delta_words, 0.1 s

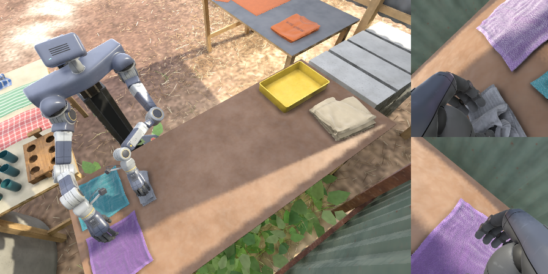R -528 1017 175, 4 100 3, 58 0 -81, 54, tips 15 12 125, 21 82 126, 4 82 126, -13 82 122, -27 84 109. L -459 1112 384, 4 100 -6, -46 7 88, 36, tips 15 -21 124, 21 -72 125, 4 -72 125, -13 -73 122, -28 -75 110. Base. Camera 1959, -8 84 54, 100 9 0

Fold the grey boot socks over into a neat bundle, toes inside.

R right 0 tipaway 0 open 1t500500500i500500500m500500500r500500500l500500500 L up 12 open 1t500500500i500500500m500500500r500500500l500500500
